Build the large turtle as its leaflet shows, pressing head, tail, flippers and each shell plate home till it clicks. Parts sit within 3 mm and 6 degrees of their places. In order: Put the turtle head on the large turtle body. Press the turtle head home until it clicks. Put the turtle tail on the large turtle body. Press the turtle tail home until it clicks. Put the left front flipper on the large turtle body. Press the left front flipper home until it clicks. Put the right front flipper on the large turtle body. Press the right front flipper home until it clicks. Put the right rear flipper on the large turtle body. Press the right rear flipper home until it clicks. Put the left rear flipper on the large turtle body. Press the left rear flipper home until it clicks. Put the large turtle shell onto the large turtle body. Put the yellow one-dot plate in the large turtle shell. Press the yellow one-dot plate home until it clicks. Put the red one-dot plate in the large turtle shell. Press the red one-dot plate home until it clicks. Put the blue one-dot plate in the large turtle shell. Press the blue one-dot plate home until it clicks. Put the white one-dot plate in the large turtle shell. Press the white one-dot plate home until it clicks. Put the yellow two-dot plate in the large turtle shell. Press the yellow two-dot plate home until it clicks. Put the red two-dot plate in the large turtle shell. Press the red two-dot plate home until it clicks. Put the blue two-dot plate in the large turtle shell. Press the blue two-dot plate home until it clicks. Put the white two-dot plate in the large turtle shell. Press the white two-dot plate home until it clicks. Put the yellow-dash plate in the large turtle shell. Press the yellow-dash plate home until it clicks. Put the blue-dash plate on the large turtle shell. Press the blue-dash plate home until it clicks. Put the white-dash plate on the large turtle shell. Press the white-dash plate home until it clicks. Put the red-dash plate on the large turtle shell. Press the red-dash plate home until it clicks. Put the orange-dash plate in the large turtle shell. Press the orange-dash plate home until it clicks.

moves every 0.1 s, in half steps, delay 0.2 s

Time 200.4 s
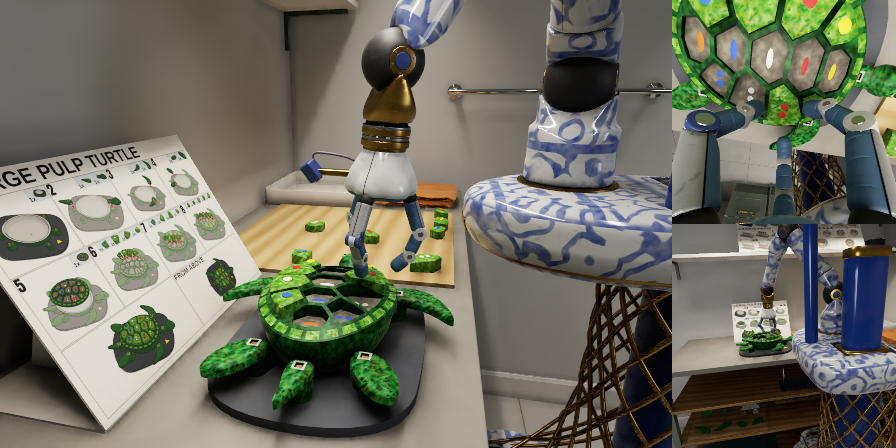C517 R513553391493600500552504586043t500470647i525515647m474515646e569429404

R497504499499500496500t500505500i495498500m503498500
R496504501498500494500t500505500i495498500m503498500
R496502501500500494500t500505500i496497500m503498500
R497502499t500505500i496497500m503498500
R497502499499500496500t500505500i496497500m504498500
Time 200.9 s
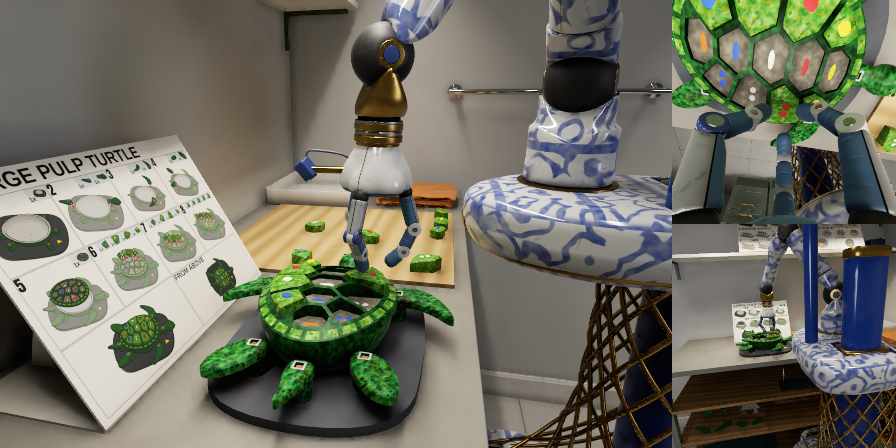C517 R512553391497600500552502586030t500478647i519511647m479512646e567431404

R498502501499500496500t500505500i495497500m504498500
R498504501t500505500i495498500m504498500
R500504500t500505500i495497500m504498500
Rt500505500i495497500m504498500
R501502502t500505500i495497500m504498500
